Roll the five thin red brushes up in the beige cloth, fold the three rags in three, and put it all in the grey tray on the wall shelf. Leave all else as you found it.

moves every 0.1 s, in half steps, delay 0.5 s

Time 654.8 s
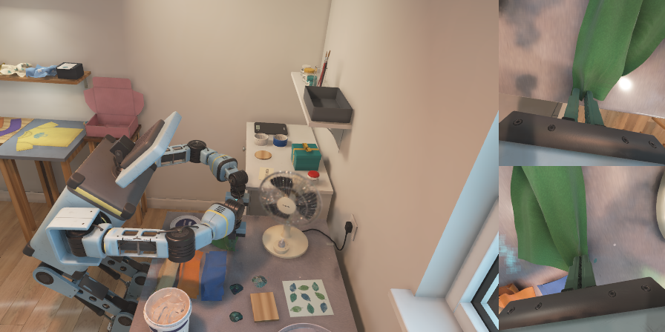C530 R497773543500600508600500497003e454710475 L500776595500600493400500504007e445719652

R498490501 L498486500
R494482501 L496476499498500500500
R492474500502500500500 L490470498496500501500
R485462501504500501500 L484458498496500501500
R481450502504500499500 L481444502496500501500
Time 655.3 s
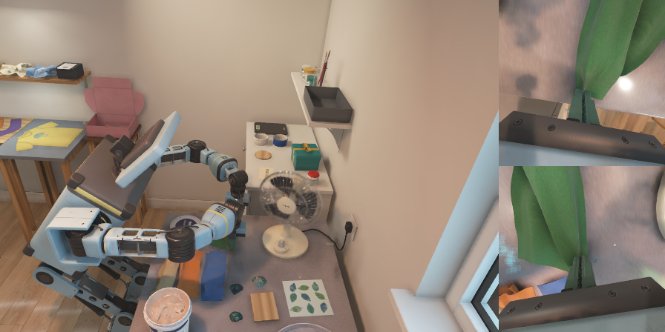C530 R497773543500600508600500497003e454709475 L499776595500600493400500504003e445719652

R477438502504500499500 L475434500496500499500e487468517
R472432503504500501500 L471430501496500501500e487468517
R471430501506500501500 L469428501496500501500e485470519
R467432502 L467428500496500501500e485474517
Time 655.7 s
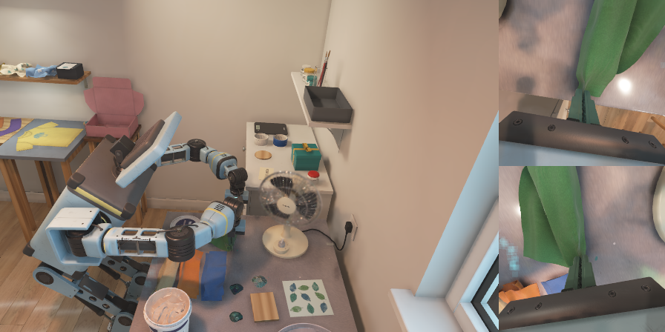C530 R495769543500600509600500497003e454707473 L498771595499600491400500504003e444716654

R462428503504500501500 L463424499496500501500e484468517
R458428504504500501500 L456426502496500501500
R454426503 L454428503
R452428503502500500500 L452428501498500501500
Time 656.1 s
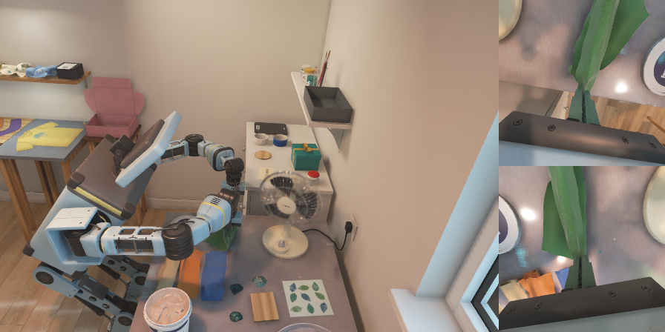C530 R490755544500599512600500497003e453700469 L492757595499599488400500504003e441710658

R454430503504500501500 L452430501498500501500
R456436502e484460490 L455436499498500501500
R460444503501500504500 L461446501499500504500
R464452503502500507500 L465452502498500508500
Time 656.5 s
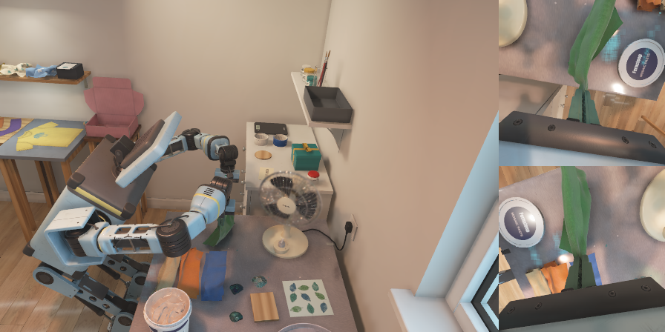C530 R481740544500599515600500497003e450691465 L484741595500599485400500503003e437704662

R468460503501500511500 L468460503500500510500
R473466500500500510500 L473466502500500510500
R484480500 L484480500501500506500
R494494501
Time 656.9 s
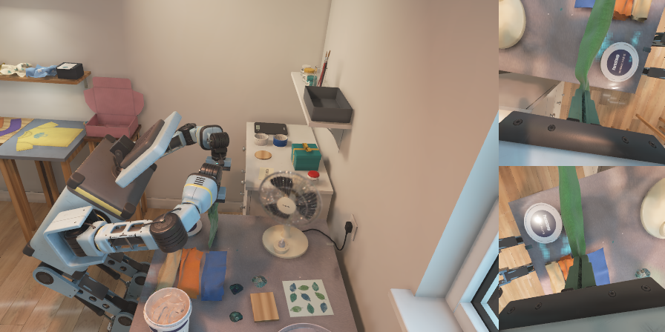C530 R471725545500599517600500497003e447683463 L474726595499599483400500503003e434698664

hold
hold
L500500500
hold
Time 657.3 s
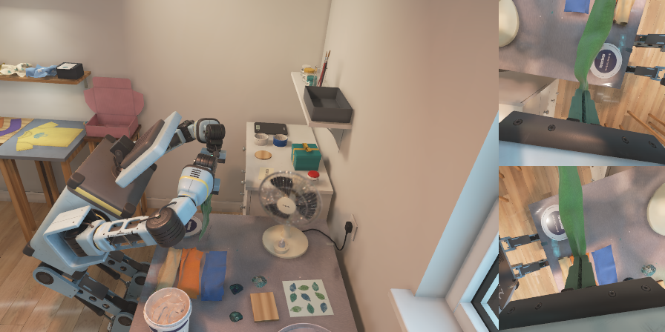C530 R465717545494598517600507497003e446681463 L467718596493598483400493503003e433696664

hold
hold
hold
hold
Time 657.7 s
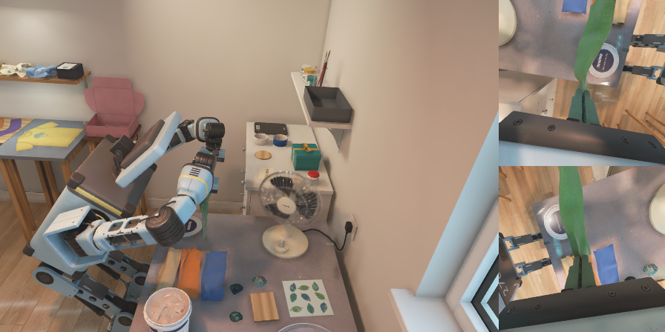C530 R465717545494598517600507497003e446681463 L467718596493598483400493503003e433696664

hold
hold
hold
hold
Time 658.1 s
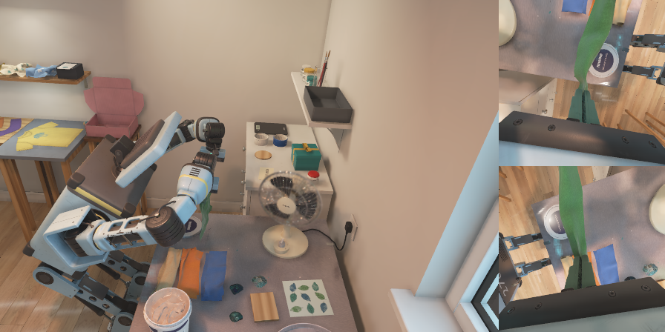C530 R465717545494598517600507497003e446681463 L467718596492598483400493503003e433696664

hold
R504506501 L504508499
R508514500 L506514499
R510518500 L508518500
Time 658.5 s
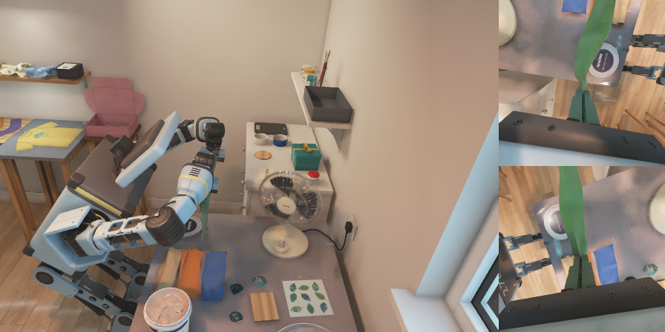C530 R465717545494598517600507497003e446681463 L467718596493598483400493503003e433696664

R511518499 L508516500e500500500
L506510499
hold
hold
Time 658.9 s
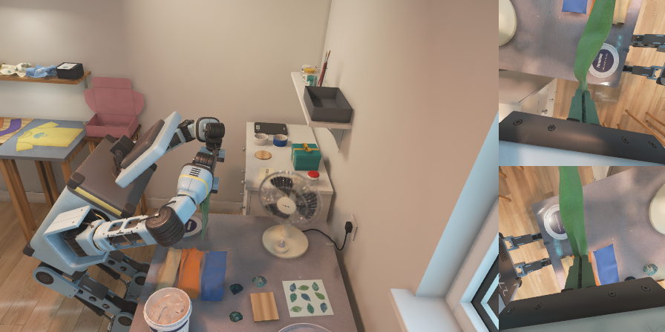C530 R465718545494598517600507497003e446681464 L468719596492598483400493503003e434696664

hold
R500500500
hold
R483500502501500506500 L484500500501500506500
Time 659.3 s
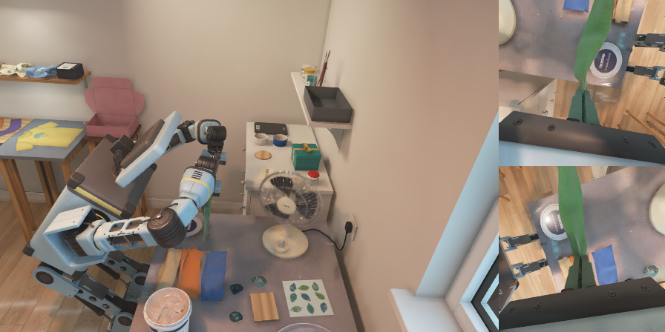C530 R467721545494598517600507497003e447683463 L469722595492598483400493503003e434697664

R454502503502500517500 L454502501500500518500
R432504502502500525500 L431504504500500525500
R425504502501500529500 L425504504502500527500
R458514502500500518500 L461514501502500519500
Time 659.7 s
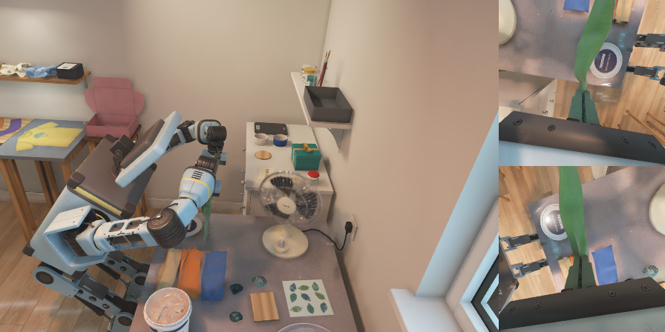C530 R467721545494598517600507497003e447683463 L469722596492598483400493503003e434697664

R523534499500500500500 L525534500500500502500
R568556498499500485500e505516503 L566554498499500485500e511516497
R577566496499500477500e505514503 L577566496499500477500e507518498
R569566496499500471500e505518497 L569566496499500471500
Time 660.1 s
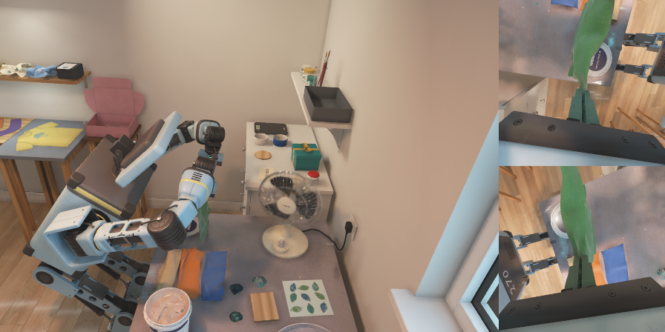C530 R456721545481596518598520497003e447685462 L459722596480596483402480503003e432698666

R561562496499500469500 L560564498499500469500
R556560497498500473500 L558560498498500473500
R556556497499500477500 L558558498499500477500
R556556497499500479500 L558556498499500479500
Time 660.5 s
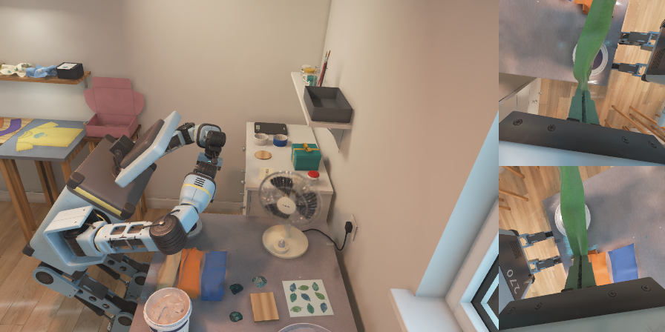C530 R462730545482597518598519497003e449689462 L464731596481597483402481503003e434702665

R558556498498500481500 L558556498499500479500
R558554498500500484500 L558554498500500482500
R556552497499500485500 L558554498499500485500
R544540496500500490500 L544540498
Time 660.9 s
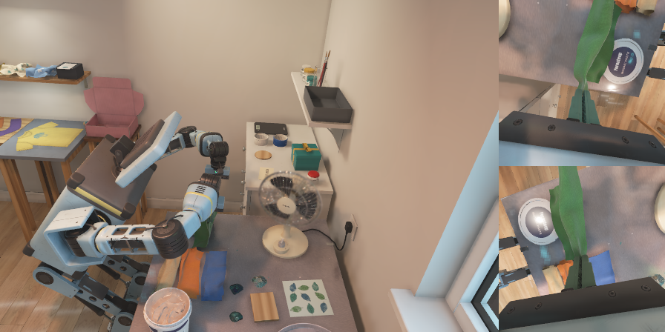C530 R475743545502599517600499496003e450693462 L477744595500598482400501503003e434707665

R521520499 L521518499499500496500
hold
L498498500
hold
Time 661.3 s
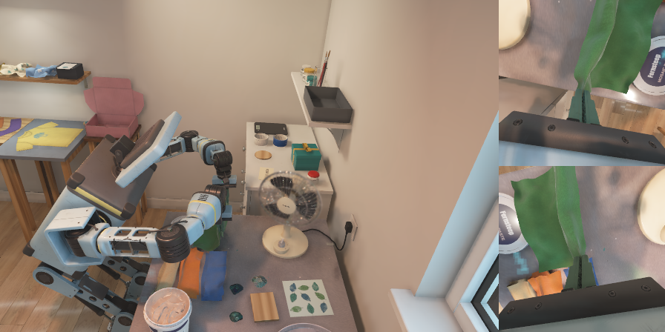C530 R488755544515598517599486496003e452699463 L490756595514598482401514503003e436713664

hold
R512510503497500497500 L514512503501500496500
R526522504496500493500 L530522505504500491500
R530528505494500490500 L535528507504500491500
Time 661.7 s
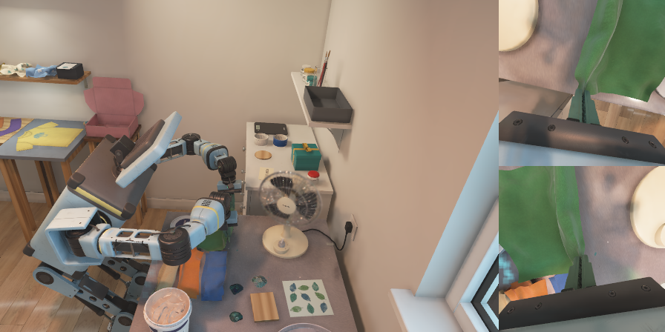C530 R492759544518597517598483497003e452701464 L494760595516597482402517503003e437714663

R530528505495502488500 L534528504504498491500e509504490
R528526503495502486500 L532528504503498486500
R526524504496500483500 L533524502505498481500
R524522502495502480500 L528522503505498481500
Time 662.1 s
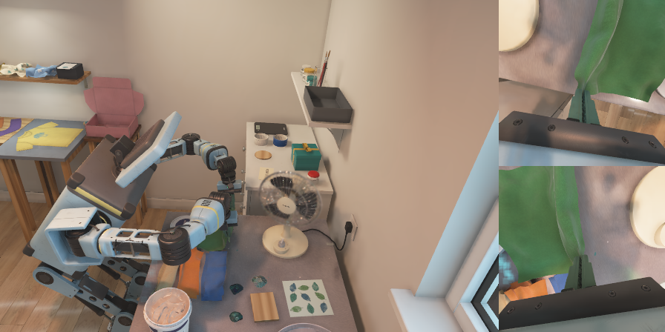C530 R493760544519597516598481497003e452702466 L496761595518597483402519503003e437715663

R522520503494502482500 L526518502504500483500
R518518502496500491505 L520518503
R514516501496500499500 L516518502504498499500
R510516500497502505500 L512516501505496503500
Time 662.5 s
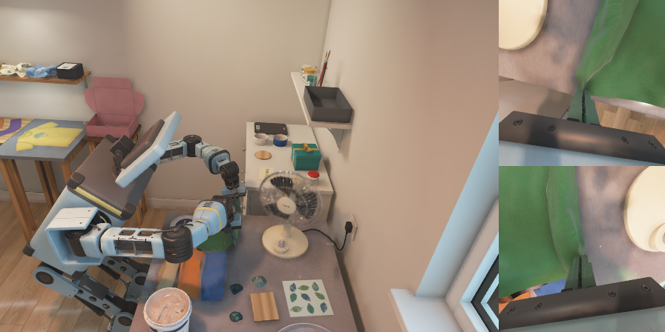C530 R500766545528595512596472497003e453704469 L504767596527595486404528503003e438717661

R506514501496502507500 L508514500505498505500
R502512500497502514500 L504512501503500513500
R500510500497502520500 L500510498503500521500
R498510500498500524500 L498508500504498524500
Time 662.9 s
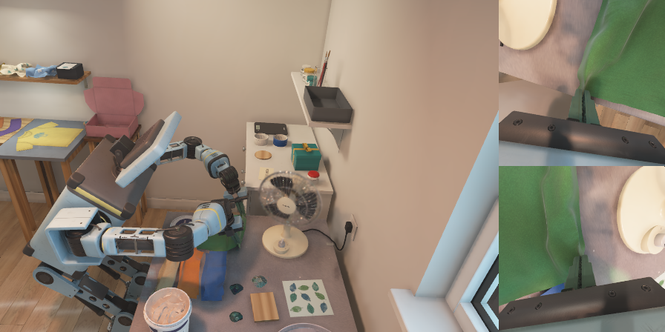C530 R504770546537593508593463497003e454705472 L508771597536593489407536503003e439719660

R496510499500500527500 L496508499504498526500
R494510499499500531500 L496508501503500530500
R494508501498500533500 L496508501504500532500
R496506501499500522500 L496506501502500523500
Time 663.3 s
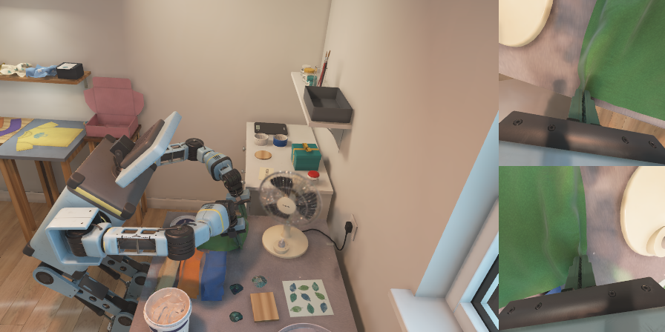C530 R505773546529596505596471496003e454708476 L510774597529596492404529503003e442719656

hold
hold
R500504500500500500540 L500504500500500500540
R500504498500500500540 L500504500500500500540
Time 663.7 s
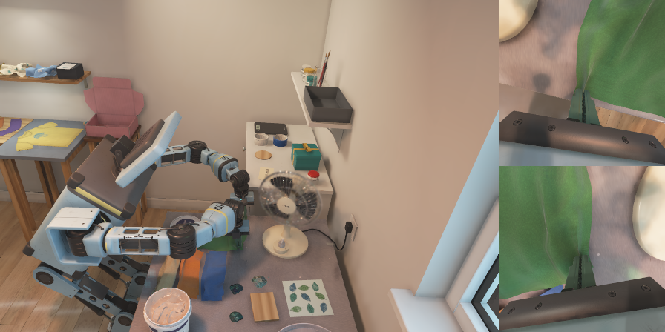C530 R504775546508600504600492497003e454712483 L509776597508600495400509503003e447719648

R500504498500500500540 L500504500500500500540
R500502500500500500526 L500502502500500500528
R500502500
hold
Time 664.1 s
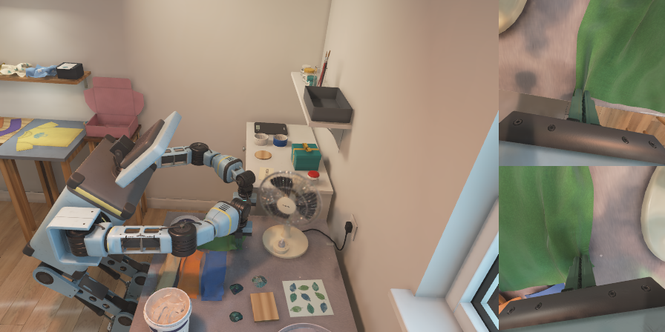C530 R504775546502600504600499497003e454713484 L509776597501600496400501503003e448719646

hold
hold
R502494500 L500494500
R500486500 L498486500500500502500
